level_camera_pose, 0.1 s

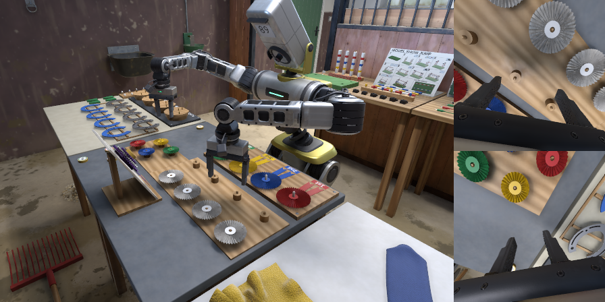R -271 417 1175, 0 100 0, -97 0 23, 48. L 1 453 720, -1 100 0, -92 -1 40, 98. Base. Camera 537, 0 45 89, 100 0 0
R432604544500600500403500523048 L500613430499600500408499540098 B500500500

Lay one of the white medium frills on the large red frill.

L501613414499600500408499540098
